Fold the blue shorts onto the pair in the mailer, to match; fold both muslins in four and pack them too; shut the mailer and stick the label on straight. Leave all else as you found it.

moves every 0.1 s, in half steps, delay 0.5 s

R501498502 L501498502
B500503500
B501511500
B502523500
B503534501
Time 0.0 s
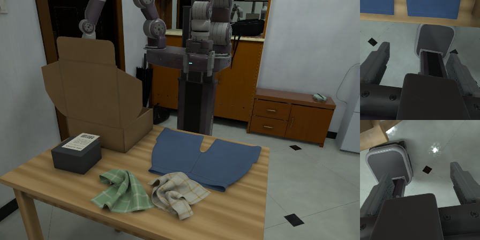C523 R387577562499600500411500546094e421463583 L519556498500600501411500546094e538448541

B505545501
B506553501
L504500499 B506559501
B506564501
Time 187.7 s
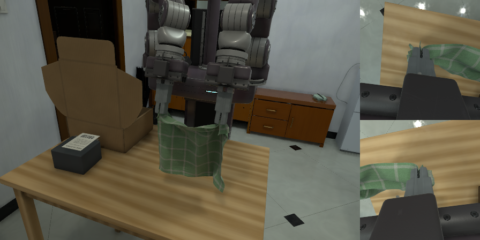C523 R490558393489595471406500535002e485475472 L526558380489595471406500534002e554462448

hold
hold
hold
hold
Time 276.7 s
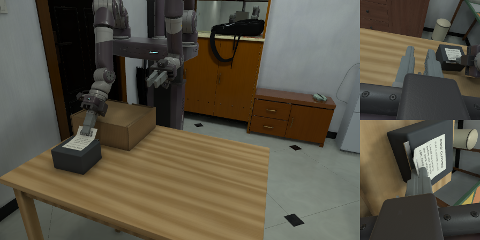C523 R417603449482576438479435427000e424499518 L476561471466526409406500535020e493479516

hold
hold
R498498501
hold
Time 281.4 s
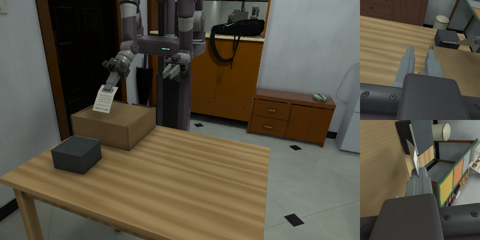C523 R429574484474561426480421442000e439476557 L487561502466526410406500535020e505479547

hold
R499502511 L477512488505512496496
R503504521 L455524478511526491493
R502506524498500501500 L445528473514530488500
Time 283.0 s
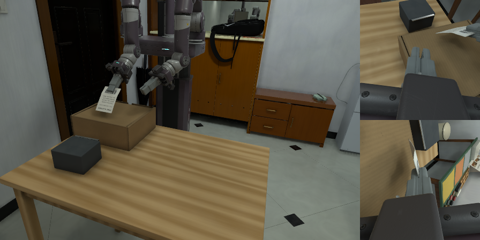C523 R430578494473560424480420444000e442477559 L461577488434551445437502577000e503481535

L500498503
hold
hold
R503510503
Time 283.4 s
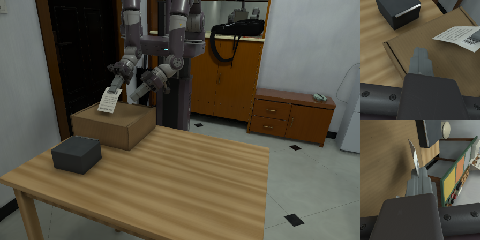C523 R430579497473559424480419445000e443478559 L454582483430559460450500587000e501483531

R505518506
R507522508
R505522509
R506520513498500501500
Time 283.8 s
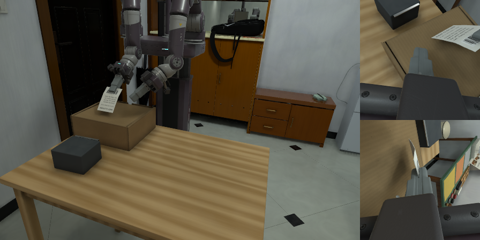C523 R430579498473559424480419445000e443478559 L454581483430559460450500587000e501483531

R507518518497500503500
R506518519494500502500
R504516517491500502500 L497498503499502498500
R503516513491500502500 L489502502500508497500
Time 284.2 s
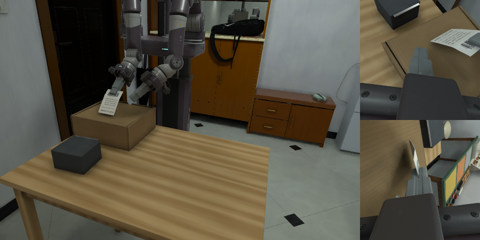C523 R431583498473559424480419445000e444482557 L454582483430559460450500587000e501483531

R503512510494500502500 L480508501503514495500
R502510509496500501500 L476510502503518495500
R501510507496500501500 L474510504502520493500
R501510507494500502500 L473510505502520493500
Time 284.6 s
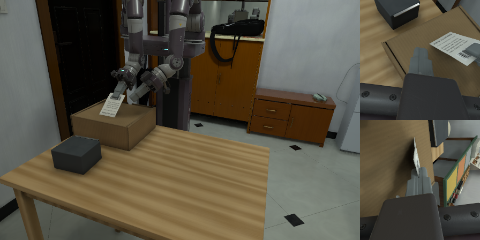C523 R432587501472557423481418447000e446486557 L454582483430559460450500587000e501483531

R501510507493500504500 L471510506502518493500
R502510509494500502500 L471512506502518493500
R501510507493500501500 L467512507502520493500
R501514507491500502500 L457516511502524490500
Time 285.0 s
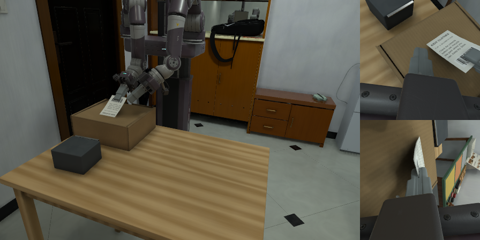C523 R433590503471552420482415451000e449492557 L450584483428562469460500592000e499485529

R501518507490500503500 L448522513502528487500
R499520508490500503500 L443526517501528486500
R501518507493500504500 L449522517501524486500
R501510504 L468512512501514492500
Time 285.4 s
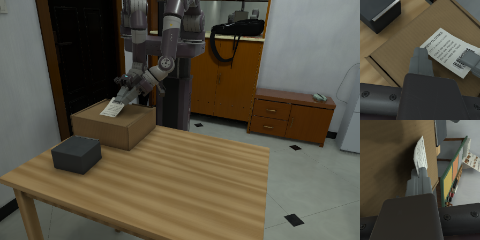C523 R434593504470549418483413454000e450496556 L444586483428566479472500596000e496487527

hold
hold
hold
L500498503
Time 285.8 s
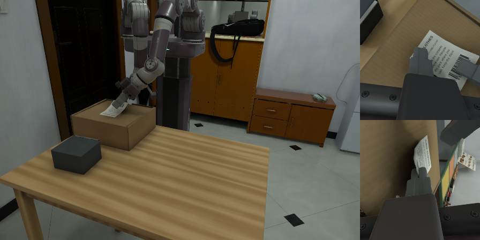C523 R434597505469543415485410460000e452503556 L434591486431572494491500600000e489492526

hold
L497504503
L494514502
L493522504
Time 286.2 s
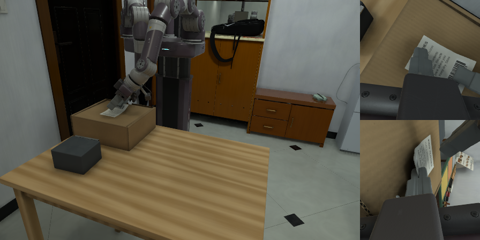C523 R434598505468541414486409461000e452506556 L430593487433575498497500600000e485494526

L490524503
L493518504
L497508503
hold
hold
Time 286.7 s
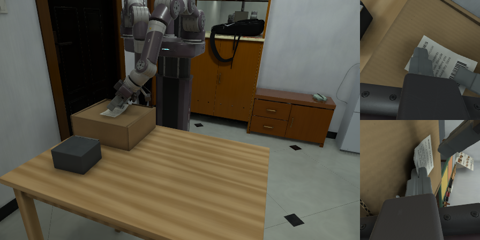C523 R434598505468541414486409461000e452506556 L429594487433575498497500600000e485496525

L500500503
L500504503
hold
hold
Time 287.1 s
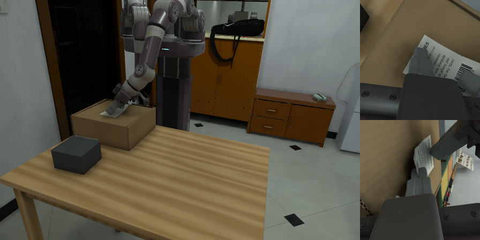C523 R434598505469541415486409461000e452506557 L428598487433575498497500600000e484500525

hold
R498496501499500498512
R498492501
R498492501
R500492503
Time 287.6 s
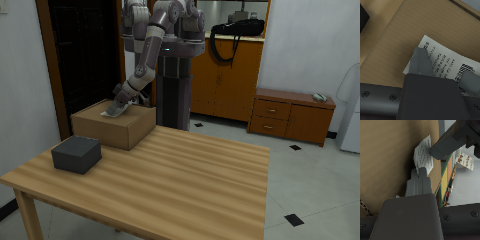C523 R434598505468541414486409461000e452506556 L428599487433574498497500600000e484500525

R502492509501500502500
R506494519503500500500
R508494525504500499500
R508494528504500499500
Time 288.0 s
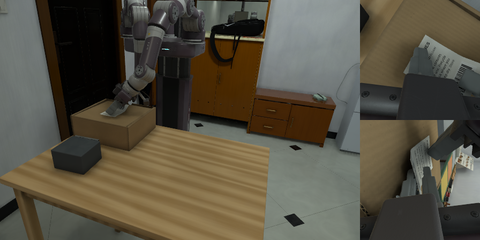C523 R434597505469541414486409462012e452505556 L428599487433574498497500600000e484500525

R508494528504500499500
R506496529506500498500
R497492539513500494500
R487488553523500490500
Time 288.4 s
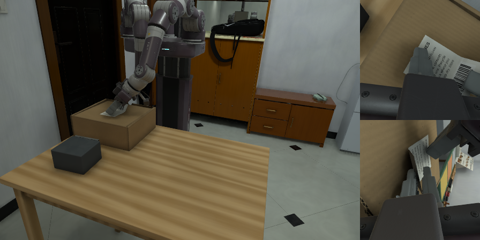C523 R435596508469542415486409460012e454503557 L428599487433574498497500600000e484500525

R484486561528502489500
R483488560528502489503
R482500553525500492500
R482512547522500492495
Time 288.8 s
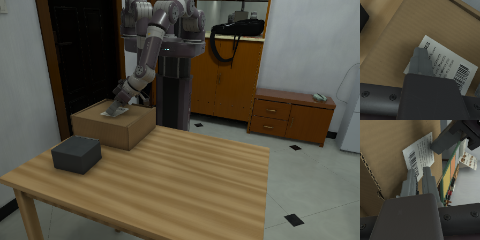C523 R437595514470546417484411456012e455499559 L428599487433574498497500600000e484500525

R481518543520500493500
R483520538518500493500
R488530523515500495500
R491542508510500497500
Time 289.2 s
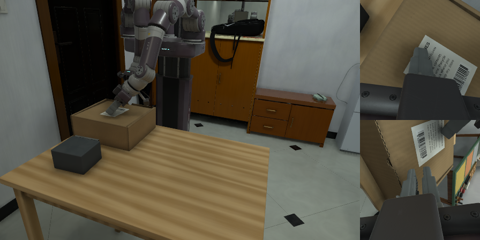C523 R434593524473562426479421442015e452489560 L428599487433574498497500600000e484500525

R493548501509500498500
R493546501507500496500
R497532503507500496500
hold
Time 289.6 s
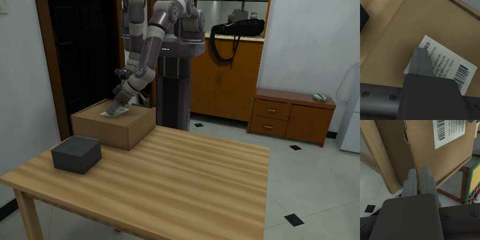C523 R430597534477574437475433430010e446487559 L428599487433574498497500600000e484500525

hold
hold
hold
hold
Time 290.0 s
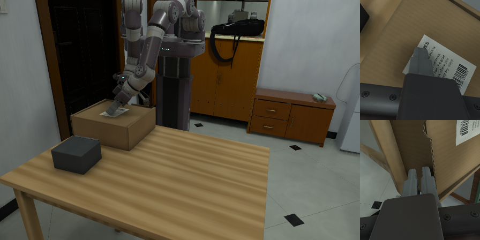C523 R429606534478578441474437427010e443493557 L428599487433574498497500600000e484500525

L502502511
L507502520
L509502526
L508502528
L508502528
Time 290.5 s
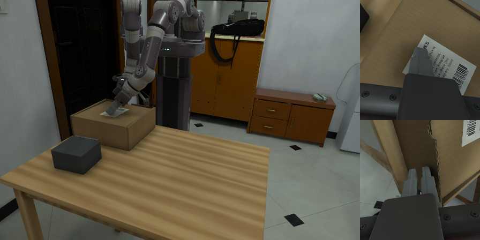C523 R428608534479579442473439426010e443494557 L428599487433574498497500600000e484500525

L508502525
L506502519
hold
hold
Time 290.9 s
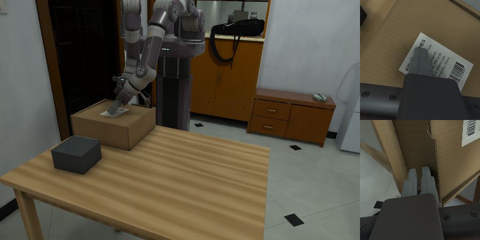C523 R428608534479579442473439426009e443494557 L429599490433574498497500600000e484498526

hold
hold
L505502515
L507502526
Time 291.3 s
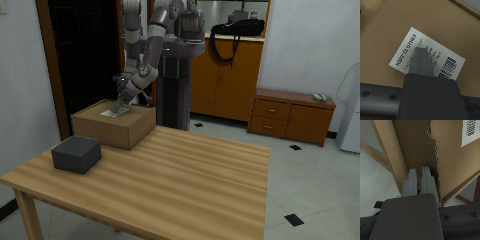C523 R428608534479579442473439426009e443494557 L430599494433574497497501600000e484497527

L508502530
L508502530
L508502530
L508502530
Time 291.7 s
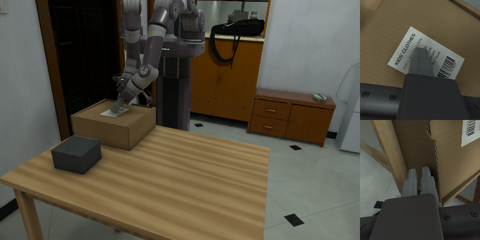C523 R428608534479579442473439426009e443494557 L431599495433574498497500600000e485496527

L508502530
L508502530
L508502530
L508502528
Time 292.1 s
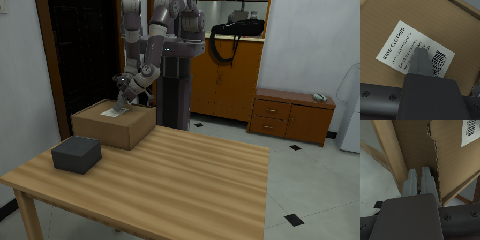C523 R428608534479579442473439426009e443494557 L432599500433574498497500600000e485494529

L506502519
hold
hold
hold
